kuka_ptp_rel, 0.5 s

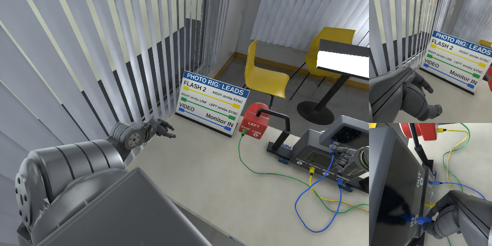R joints 63 29 -66 78 52 -68 155, 665 -106 208, 52 67 -52, 6 -64 -76, 2, tips 12 30 104, 13 51 105, 5 38 53, -8 36 47, -19 35 43. L joints -34 14 35 136 39 -58 63, 359 362 179, 56 -53 -64, -56 -81 17, 16, tips 13 -20 105, 13 -60 106, 5 -36 62, -8 -34 56, -18 -33 50. Torso joints 880. Base. Head 44 49. Camera 107 54 687, 47 46 -75, 69 -72 0

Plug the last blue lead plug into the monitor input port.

R: PTP_REL {A1 1.11, A2 -0.63, A3 -1.36, A4 -1.50, A5 0.85, A6 0.81, A7 -0.04}
R: GRIP(0.0)
L: PTP_REL {A1 0.13, A2 0.01, A3 -0.16, A4 -0.32, A5 -0.07, A6 0.15, A7 -0.11}
L: GRIP(15.7)
SET_torso({t1 1.1})
